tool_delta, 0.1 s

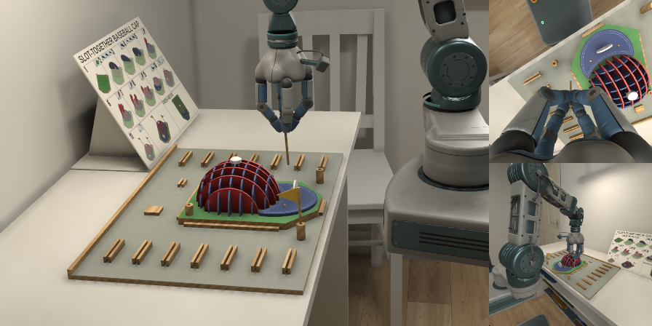R 58 524 1558, 1 100 0, -100 1 -6, 0, tips 0 -8 157, 9 0 157, 0 11 158, -11 0 158. Base. Camera 1426, -2 36 93, 100 5 0

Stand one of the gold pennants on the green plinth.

R498527499500500519499t500505497i492500496m500485492r514500492
